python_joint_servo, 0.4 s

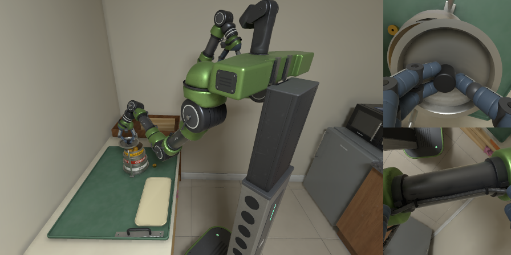R joints -5 80 126 -4 114 3, 276 -197 1513, 0 0 -100, 100 0 0, 126, tips 0 -75 146, 12 74 147, -12 74 147. L joints -5 35 81 -35 -95 -126, 686 229 1046, -1 0 -100, 52 86 0, 13, tips 0 15 144, 12 -15 146, -12 -15 146. Torso joints 699. Base. Camera -289 667 1697, 61 -63 -48, -71 -70 3
right.servo_j([-0.091, 1.394, 2.195, -0.064, 1.998, 0.044])
right.gripper.move(0.126)
right.move_thumb(0.000, -0.075, 0.146)
right.move_index(0.012, 0.074, 0.147)
right.move_middle(-0.012, 0.074, 0.147)
left.servo_j([-0.092, 0.606, 1.422, -0.619, -1.659, -2.200])
left.gripper.move(0.013)
left.move_thumb(0.000, 0.015, 0.144)
left.move_index(0.012, -0.015, 0.146)
left.move_middle(-0.012, -0.015, 0.146)
torso.move(0.699)
base.move(0.000, 0.000, 0.000)

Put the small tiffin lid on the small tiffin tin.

left.servo_j([-0.133, 0.591, 1.438, -0.632, -1.683, -2.170])
left.gripper.move(0.000)
left.move_thumb(0.000, -0.003, 0.135)
left.move_index(0.012, 0.001, 0.140)
left.move_middle(-0.012, 0.001, 0.140)
